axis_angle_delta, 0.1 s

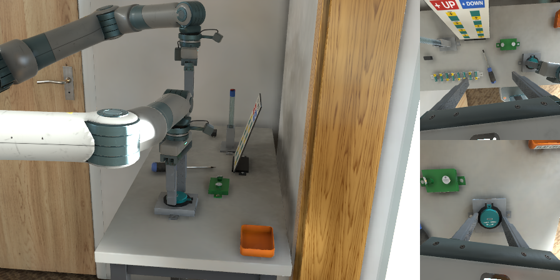R 608 107 42, 0 0 -100, -27 -96 0, 70. L 632 351 245, 0 0 -100, 0 -100 0, 128. Base. Camera 671 -1035 623, 2 94 -35, 100 -1 3

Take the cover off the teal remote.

right position: 0.0 0.0 0.0; rotation: -0.70 0.71 0.01 0.1; gripper: 3.0
left position: 0.0 0.0 0.0; rotation: 0.57 -0.82 0.05 0.1
base: 0.0 0.0 0.0
